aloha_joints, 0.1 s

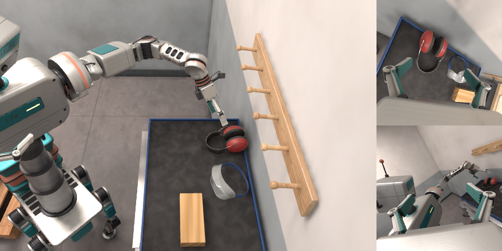R joints 78 20 -17 96 -80 98 -30, 388 -66 562, -38 92 -8, 89 34 -30, 144. L joints 53 86 -37 98 -128 90 -134, 561 640 175, 52 8 -85, 76 -50 42, 144. Torso joints 360. Camera 1057 -144 1133, -44 51 -74, 73 68 4
[0.920, 1.498, -0.653, 1.717, -2.233, 1.573, -2.345, 1.00, 1.360, 0.346, -0.299, 1.684, -1.395, 1.711, -0.525, 1.00, 0.360]

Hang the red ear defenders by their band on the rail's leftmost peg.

[1.065, 1.290, -0.797, 1.523, -2.530, 1.756, -2.563, 1.00, 1.358, 0.346, -0.298, 1.684, -1.394, 1.712, -0.526, 1.00, 0.360]
